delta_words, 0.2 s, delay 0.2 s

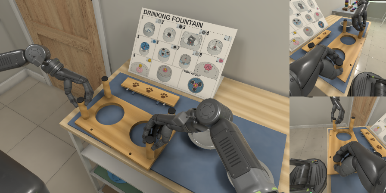R 4 577 364, -47 82 -32, -56 1 83, 17, tips 11 32 123, 22 63 126, 3 65 126, -13 57 122, -28 59 110. L -246 578 538, 15 82 -56, -97 0 -26, 19, tips 15 -30 124, 21 -65 125, 4 -64 125, -13 -60 122, -28 -62 109. Base. Camera 681, -2 71 70, 100 2 0

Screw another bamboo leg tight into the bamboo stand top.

R down 1 cw 16 close 15t514529488i498481492m501486494r500500500l500501500 L right 1 up 1 tipaway 0 close 15t503486496i499509498m500505498r500500500
